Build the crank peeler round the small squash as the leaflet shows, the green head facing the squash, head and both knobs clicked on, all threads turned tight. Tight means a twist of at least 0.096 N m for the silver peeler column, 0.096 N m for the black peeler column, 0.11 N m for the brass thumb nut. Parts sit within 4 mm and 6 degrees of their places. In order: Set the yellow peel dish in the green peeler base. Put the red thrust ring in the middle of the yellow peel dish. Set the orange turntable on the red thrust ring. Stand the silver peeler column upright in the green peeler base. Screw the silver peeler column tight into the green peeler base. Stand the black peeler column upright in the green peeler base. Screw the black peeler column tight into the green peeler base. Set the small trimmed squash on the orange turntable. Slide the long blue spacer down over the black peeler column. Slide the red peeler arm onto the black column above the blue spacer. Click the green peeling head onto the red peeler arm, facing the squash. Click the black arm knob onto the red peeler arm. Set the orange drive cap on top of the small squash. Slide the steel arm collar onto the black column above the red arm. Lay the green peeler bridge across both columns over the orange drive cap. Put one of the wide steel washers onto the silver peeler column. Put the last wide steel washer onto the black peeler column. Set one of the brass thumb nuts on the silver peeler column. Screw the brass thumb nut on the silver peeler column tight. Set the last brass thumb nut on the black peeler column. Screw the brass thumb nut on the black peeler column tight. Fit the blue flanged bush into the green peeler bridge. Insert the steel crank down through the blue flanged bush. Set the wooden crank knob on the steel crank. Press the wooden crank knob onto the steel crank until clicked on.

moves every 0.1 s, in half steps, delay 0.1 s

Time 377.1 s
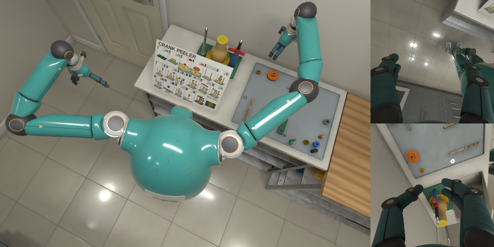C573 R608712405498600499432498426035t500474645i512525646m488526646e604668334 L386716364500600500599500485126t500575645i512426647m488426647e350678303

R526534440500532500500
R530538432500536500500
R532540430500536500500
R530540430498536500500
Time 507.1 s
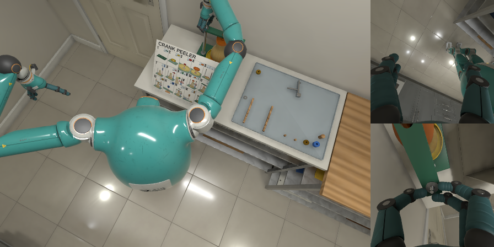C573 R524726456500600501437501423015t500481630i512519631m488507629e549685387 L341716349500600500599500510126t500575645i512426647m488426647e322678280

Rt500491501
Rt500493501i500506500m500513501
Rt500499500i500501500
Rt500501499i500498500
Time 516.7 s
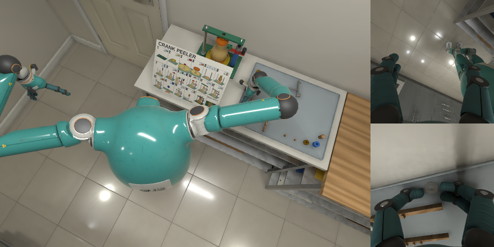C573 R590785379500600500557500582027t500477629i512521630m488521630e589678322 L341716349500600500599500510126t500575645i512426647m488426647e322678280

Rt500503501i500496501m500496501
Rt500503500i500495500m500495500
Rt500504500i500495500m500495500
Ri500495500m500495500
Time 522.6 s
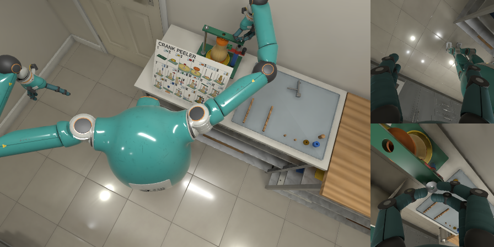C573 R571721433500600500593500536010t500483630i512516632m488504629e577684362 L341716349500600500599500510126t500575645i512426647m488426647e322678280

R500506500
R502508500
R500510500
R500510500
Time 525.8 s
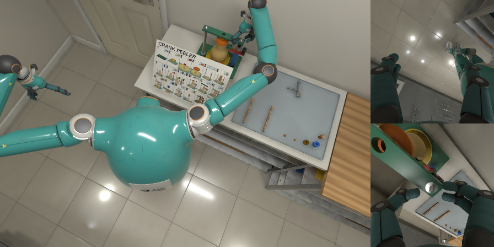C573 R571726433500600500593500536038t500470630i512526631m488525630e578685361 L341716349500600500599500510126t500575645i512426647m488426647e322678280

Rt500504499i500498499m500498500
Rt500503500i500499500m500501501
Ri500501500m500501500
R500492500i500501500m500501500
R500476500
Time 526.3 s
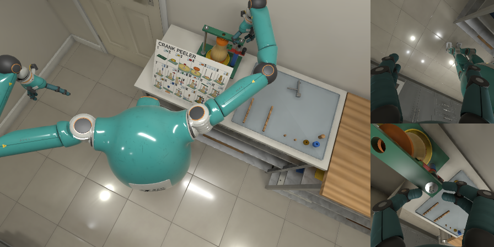C573 R571726433500600500593500536035t500473630i512525631m488525631e578685361 L341716349500600500599500510126t500575645i512426647m488426647e322678280

R500464500
R500462500
R500468500
R500476500
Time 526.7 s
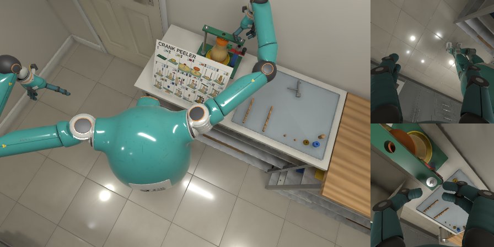C573 R571719433500600500593500535035t500474630i512526631m488525630e577683362 L341716349500600500599500510126t500575645i512426647m488426647e322678280

R500486500
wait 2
R500500500
hold
Rt500499502i500501502m500502502
Rt500493508i500510510m500511510
Rt500475515i500527516m500528516
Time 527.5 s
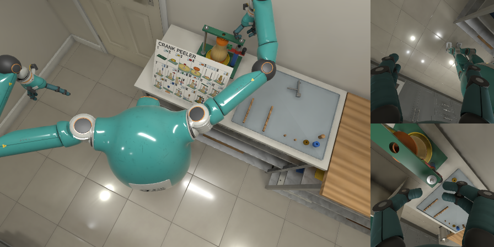C573 R571716433500600500593500536036t500473630i512526631m488526631e576682363 L341716349500600500599500510126t500575645i512426647m488426647e322678280

Rt500459515i500540514m500541514
Rt500463508i500536506m500536506
Rt500476500
Rt500490498m500508499
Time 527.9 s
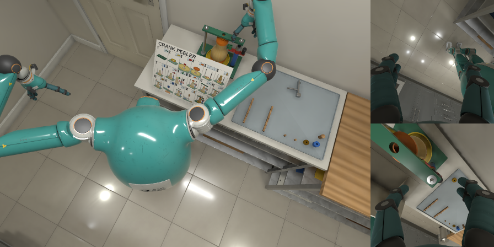C573 R571716433500600500593500536112t500436648i512565648m488565648e576682363 L341716349500600500599500510126t500575645i512426647m488426647e322678280

Rt500495499i500503500m500503500
Rt500498500i500502500
R500500496t500503500i500496500m500496500
R502502478500498500500t500512500i500488500m500488500
R506508458500494500500
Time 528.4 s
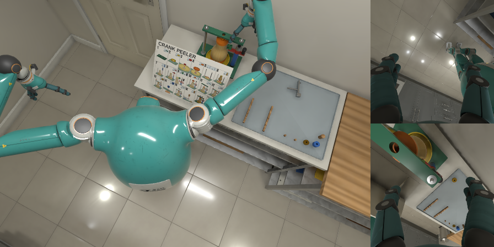C573 R571716433500600500593500536126t500426646i512573647m488573647e576682363 L341716349500600500599500510126t500575645i512426647m488426647e322678280

R522526442500490500500t500510499i500490499m500490499
R538548438500488500500t500507499i500489499m500490499
R552566452500484500500t500506500i500489500m500489500
R560578474500482502500t500505500i500488500m500488500
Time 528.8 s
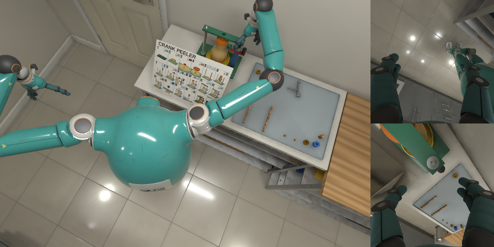C573 R576722422501600500591499542102t500440646i512558647m488558647e584682350 L341716349500600500599500510126t500575645i512426647m488426647e322678280

R562582492500484502500t500506500i500487500m500488500
R566584502500486500500t500507500i500488500m500488500
R566584508500486500500t500508500i500488500m500488500
R564582512502488500500t500509500i500488500m500488500
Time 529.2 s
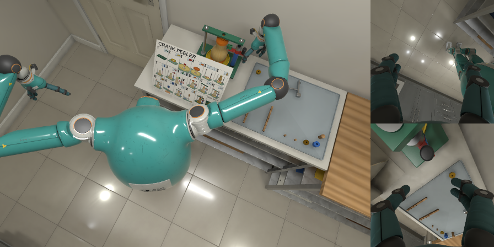C573 R591742419500600499584500554077t500448646i512542647m488543647e587686345 L341716349500600500599500510126t500575645i512426647m488426647e322678280

R562582514502488500500t500509500i500495500m500490500
R558576512500488498500t500509500i500495500m500495500
R550566510500490498500t500509500i500496500m500496500
R540552508502492498500t500511500m500498500
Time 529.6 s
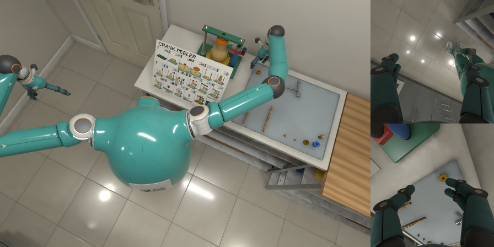C573 R603757421500600499579500561059t500457646i512534647m488533647e586691349 L341716349500600500599500510126t500575645i512426647m488426647e322678280

R528536506t500502500m500496500
R520524504500496500500t500502500m500499500
R512516502t500502500i500499500m500499500
R506510502t500506499i500496499m500497499
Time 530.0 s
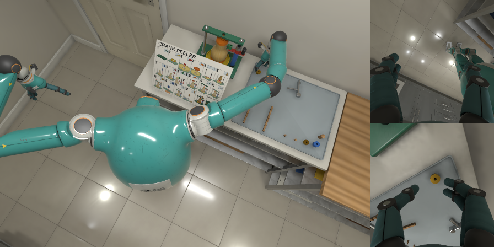C573 R610766422500600500577500564049t500464646i512531647m488530647e585696353 L341716349500600500599500510126t500575645i512426647m488426647e322678280

R502506502t500501500i500499500m500501500
R502502502t500502500i500501500
hold
hold
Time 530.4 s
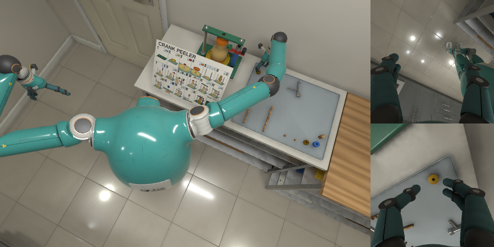C573 R611767423500600500576500565045t500467646i512529646m488530646e585698354 L341716349500600500599500510126t500575645i512426647m488426647e322678280

hold
R502520500e498502504
R504542500e496508506
R502550500e496514506
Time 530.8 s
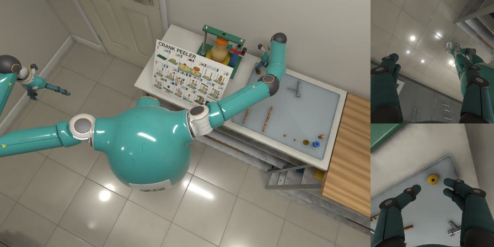C573 R611770423500600500576500565045t500468646i512530646m488530647e585698354 L341716349500600500599500510126t500575645i512426647m488426647e322678280

R502546500e498522504
R502534500e498518502
R500526498
R500512500
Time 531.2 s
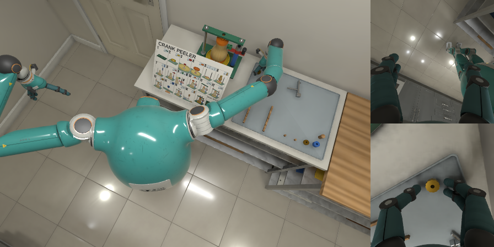C573 R612779423500600500576500565045t500468646i512530646m488530647e584702356 L341716349500600500599500510126t500575645i512426647m488426647e322678280

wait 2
R500500500
Rt500504500i500496500m500496500
Rt500505500i500495500m500495500
Rt500505500m500495500
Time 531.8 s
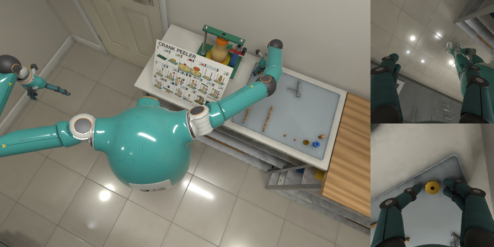C573 R612780423500600500576500565042t500470646i512529646m488529647e584702356 L341716349500600500599500510126t500575645i512426647m488426647e322678280

Rt500505500i500495500m500495500
Rt500505500i500495500m500495500
Rt500505500m500495500
Rt500505500i500495500m500495500
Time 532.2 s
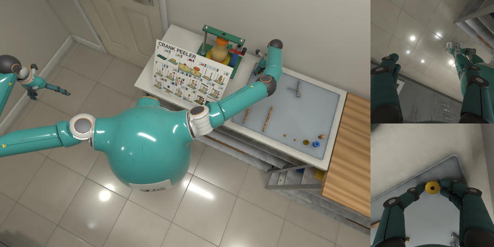C573 R612780423500600500576500565030t500476646i512523646m488523647e584702356 L341716349500600500599500510126t500575645i512426647m488426647e322678280

Rt500505500i500496500m500495500
Rt500505500i500496500m500495500
Rt500504498i500498499m500498499
Rt500511495i500493497m500493497
Rt500517492i500487495m500487495
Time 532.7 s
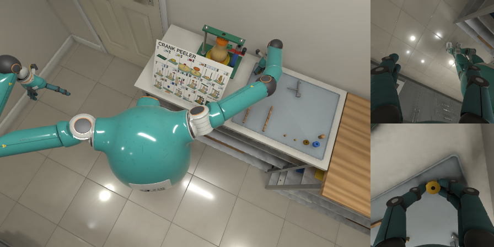C573 R612780423500600500576500565024t500480646i512520647m488519647e584702356 L341716349500600500599500510126t500575645i512426647m488426647e322678280

R500496500t500519492i500485495m500485494
R498474500t500517493
R494446502500498500500
R480424506500492500500m500486495
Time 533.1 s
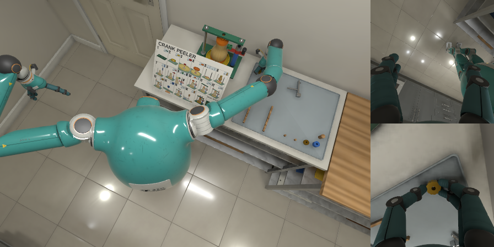C573 R611778423500600500576500565020t500482644i512519646m488519646e584701355 L341716349500600500599500510126t500575645i512426647m488426647e322678280

R464408512500488500500
R456400518500486500500
R454404518500484500500
R452404520500484500500
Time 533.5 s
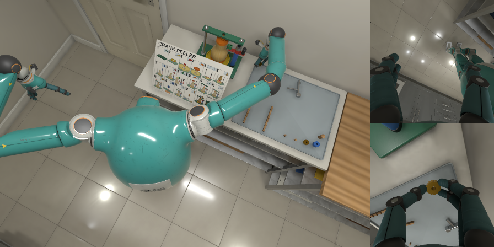C573 R605759425500600500571500570020t500482644i512519646m488519646e585694353 L341716349500600500599500510126t500575645i512426647m488426647e322678280

R452402520500484500500
R450402520500484500500
R452404518500486500500
R452404520500486500500
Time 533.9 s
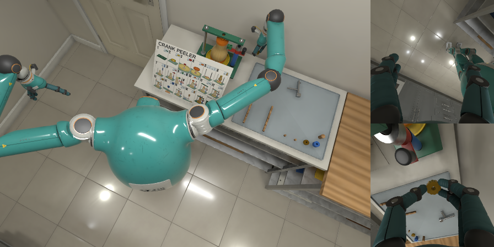C573 R594738429501600500562499578020t500482644i512519646m488519646e582688356 L341716349500600500599500510126t500575645i512426647m488426647e322678280

R452406520498484500500
R448406522498482500500
R446410522500484500500
R436418526500484500500e454464538
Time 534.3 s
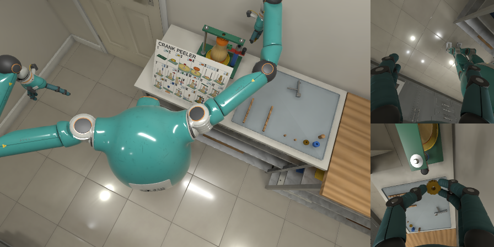C573 R584717434501600500552500585020t500482644i512519646m488519646e576683364 L341716349500600500599500510126t500575645i512426647m488426647e322678280

R426430530500480500500e448456540
R414450536500478500500e444456538
R406470540500478500500e444468538
R402498540500480500500
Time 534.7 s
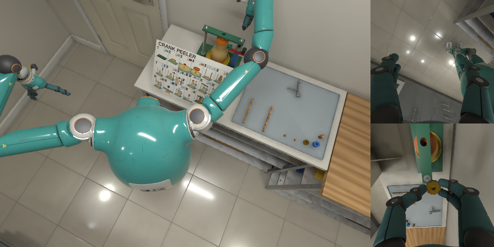C573 R568702441500600500540500592020t500482644i512519646m488519646e565674372 L341716349500600500599500510126t500575645i512426647m488426647e322678280

R402520542500482500500
R408534540500484500500
R414544536500486500500
R424544530500486502500
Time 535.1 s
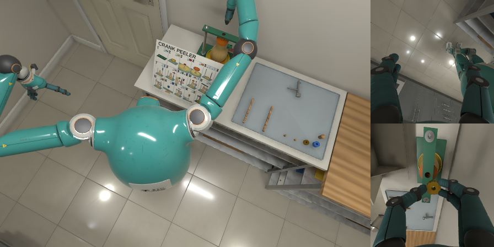C573 R547705449501600500527500596020t500482644i512519646m488519646e555674380 L341716349500600500599500510126t500575645i512426647m488426647e322678280

R438536526500488502500
R452528520500492500500
R466522514502494500500
R480512508
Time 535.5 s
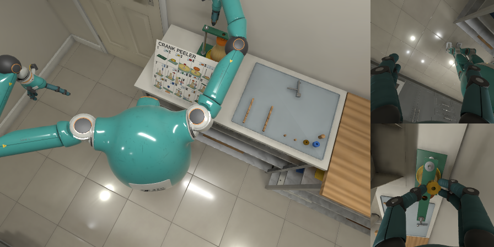C573 R532713455500600500518500598020t500482644i512519646m488519646e548677386 L341716349500600500599500510126t500575645i512426647m488426647e322678280

R490506504
R494502502
R498502502
hold
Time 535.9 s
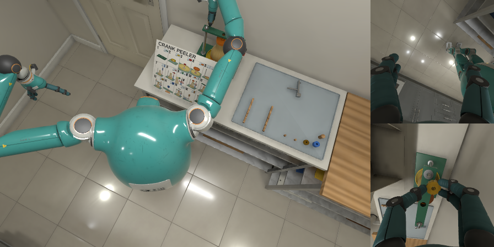C573 R529715456500600500517500599020t500482644i512519646m488519646e547678387 L341716349500600500599500510126t500575645i512426647m488426647e322678280

hold
hold
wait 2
R488502494
R478504490498498500500
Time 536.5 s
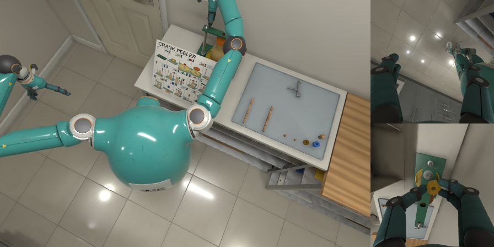C573 R529715457500600501517499599020t500482644i512519646m488519646e547678387 L341716349500600500599500510126t500575645i512426647m488426647e322678280

R480506490
R486508494
R494506496
hold
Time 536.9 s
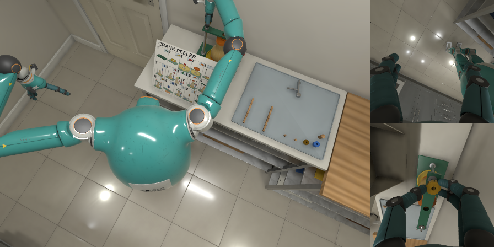C573 R525717455500600500516500599020t500482644i512519646m488519646e548679387 L341716349500600500599500510126t500575645i512426647m488426647e322678280

R500500500
hold
hold
R500502500
R498504500
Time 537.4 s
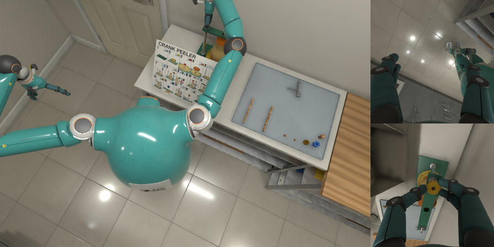C573 R525717455500600500516500599020t500482644i512519646m488519646e548679387 L341716349500600500599500510126t500575645i512426647m488426647e322678280

R498506500
R500506500502500500500
R500506500
R500506500
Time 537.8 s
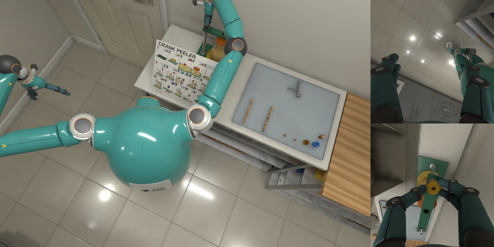C573 R525718455500600500516500599020t500482644i512519646m488519646e548680387 L341716349500600500599500510126t500575645i512426647m488426647e322678280

R500508500
R500508500
R500506500
R500504500
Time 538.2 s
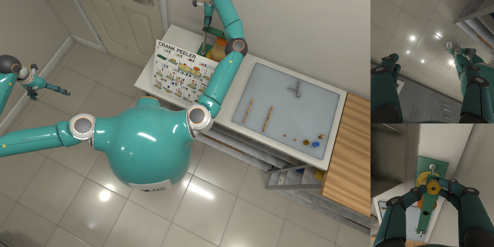C573 R525720455500600501516499599020t500482644i512519646m488519646e549680386 L341716349500600500599500510126t500575645i512426647m488426647e322678280

R500502500
R500504500
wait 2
R500500500
hold
Rt500516494i500485495
hold
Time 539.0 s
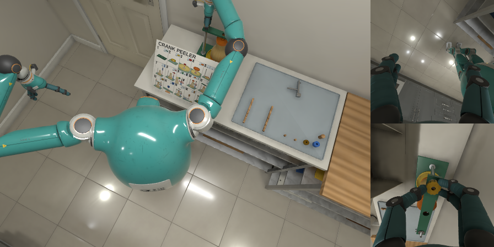C573 R525720455500600501516499599020t500481645i512519646m488518646e549681386 L341716349500600500599500510126t500575645i512426647m488426647e322678280

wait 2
R500500500498546500500
R498500500498590500500t500515495i500487496m500487496
R498502500498606500500t500514495m500488496
R498502500500608502500i500488496
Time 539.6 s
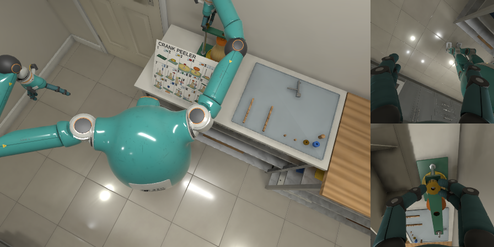C573 R525720455500600500555500583021t500481645i512519646m488518646e549680387 L341716349500600500599500510126t500575645i512426647m488426647e322678280

R498502500500608502500m500489496
R498502502498606502500
R498502502498608502500t500513495
R498502502498608500500i500489496
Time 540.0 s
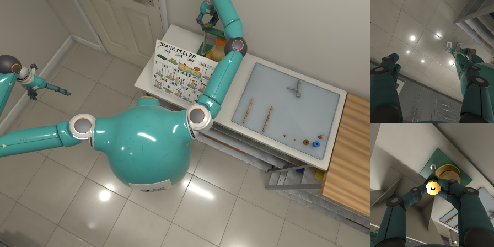C573 R524720455499600500598501517021t500481645i512519646m488518646e549680387 L341716349500600500599500510126t500575645i512426647m488426647e322678280

R498500502498606500500
R498500502500608500500
R500502502500608502500
R500502502500606502500
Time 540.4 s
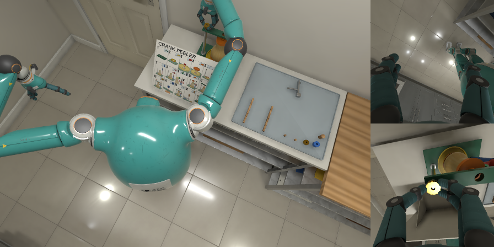C573 R524720455499600501581501441021t500481645i512519646m488518646e548680387 L341716349500600500599500510126t500575645i512426647m488426647e322678280

R500502502500608502500
R500500502498608500500e498490496
R500500502498608502500
R500502502500608502500
